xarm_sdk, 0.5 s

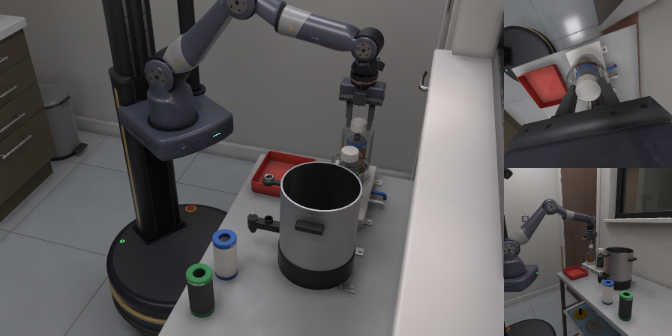R 588 278 203, 1 0 -100, 84 54 1, 43. Base. Camera 1400 -700 957, -65 49 -59, 61 79 -1
arm.set_servo_cartesian([587.9, 278.0, 203.1, 179.4, 0.3, 122.7])
arm.set_gripper_position(333)
base.move(0.0, 0.0, 0.0)

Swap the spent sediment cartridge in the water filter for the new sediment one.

arm.set_servo_cartesian([588.8, 277.8, 205.3, 180.3, 0.5, 183.9])
arm.set_gripper_position(258)
base.move(0.1, 0.1, 0.0)
